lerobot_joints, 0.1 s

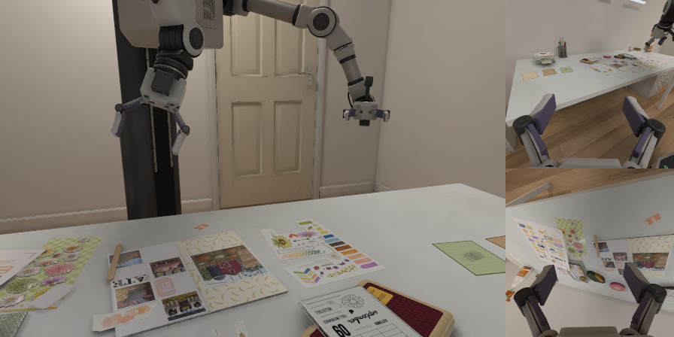R joints 117 38 122 59 50 -39, 375 -508 163, -3 -51 -86, 80 50 -33, 96. L joints 80 8 56 95 -85 24, 638 112 158, 24 -97 -7, -97 -24 0, 96. Torso joints 786. Camera 851 -975 291, -46 85 -26, 88 48 0
{"right_j1.pos": 116.7, "right_j2.pos": 38.3, "right_j3.pos": 121.8, "right_j4.pos": 59.3, "right_j5.pos": 49.9, "right_j6.pos": -38.8, "right_grip.pos": 100, "left_j1.pos": 79.5, "left_j2.pos": 7.5, "left_j3.pos": 55.8, "left_j4.pos": 94.8, "left_j5.pos": -85.0, "left_j6.pos": 23.6, "left_grip.pos": 100, "t1.pos": 786.1}

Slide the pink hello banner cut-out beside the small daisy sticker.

{"right_j1.pos": 112.8, "right_j2.pos": 27.9, "right_j3.pos": 118.7, "right_j4.pos": 59.8, "right_j5.pos": 48.6, "right_j6.pos": -19.5, "right_grip.pos": 100, "left_j1.pos": 79.6, "left_j2.pos": 7.5, "left_j3.pos": 55.9, "left_j4.pos": 94.7, "left_j5.pos": -85.0, "left_j6.pos": 23.6, "left_grip.pos": 100, "t1.pos": 786.1}
